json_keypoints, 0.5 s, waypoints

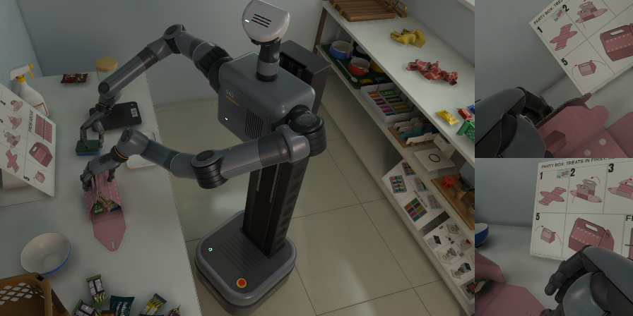R 437 -506 84, 23 63 -75, 94 -35 -1, 18, tips 17 30 124, 25 64 125, 6 64 125, -14 65 121. L 521 -300 124, 16 -6 -98, -92 35 -18, 56, tips 17 -14 124, 27 -87 125, 6 -87 125, -17 -96 121. Base. Camera 801 630 1209, -50 -47 -73, -74 67 7
{"right": {"points": [409.4, -581.4, 173.7, 419.3, -499.7, 84.4, 454.8, -513.0, 84.2], "thumb": [16.7, 29.7, 123.6], "index": [25.1, 64.0, 124.5], "middle": [5.6, 64.2, 124.5], "ring": [-14.2, 64.7, 120.9]}, "left": {"points": [501.4, -293.2, 241.8, 485.9, -287.2, 117.0, 556.4, -313.8, 130.4], "thumb": [17.0, -13.9, 124.0], "index": [27.2, -87.0, 125.3], "middle": [5.6, -86.8, 124.8], "ring": [-17.0, -95.8, 121.3]}, "base": [0.0, 0.0, 0.000]}

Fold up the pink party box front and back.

{"right": {"points": [409.4, -581.4, 173.7, 419.4, -499.7, 84.3, 454.8, -513.0, 84.1], "thumb": [16.7, 28.9, 123.7], "index": [25.1, 63.8, 124.6], "middle": [5.6, 64.2, 124.6], "ring": [-14.4, 64.5, 120.9]}, "left": {"points": [497.8, -292.4, 239.4, 491.1, -289.5, 115.2, 551.3, -312.2, 128.8], "thumb": [16.9, -18.8, 123.4], "index": [27.1, -81.7, 125.2], "middle": [5.6, -80.7, 124.9], "ring": [-17.4, -95.5, 121.3]}}
